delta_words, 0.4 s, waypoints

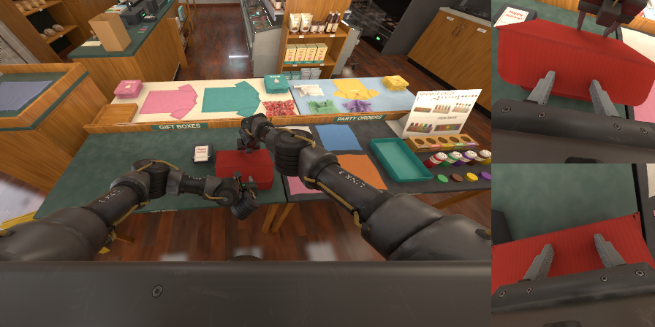R 12 681 579, -2 92 39, 100 0 6, 70. L -15 650 377, -5 56 82, 100 0 6, 60. Base. Head 0 54. Camera 1631, 0 81 58, 100 0 0

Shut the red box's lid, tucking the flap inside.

R down 1 tipaway 0 L down 13 away 12 tipaway 3 open 1 B500500500 E500500
